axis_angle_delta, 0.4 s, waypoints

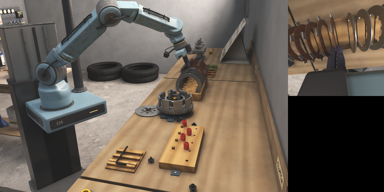R 446 543 130, 32 20 -93, 53 -85 0, 2. Base. Camera 1305 -438 460, -73 59 -35, 64 77 -5

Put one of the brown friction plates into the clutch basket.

position: -1.1 -0.8 7.8; gripper: 0.0
base: 0.0 0.0 0.0
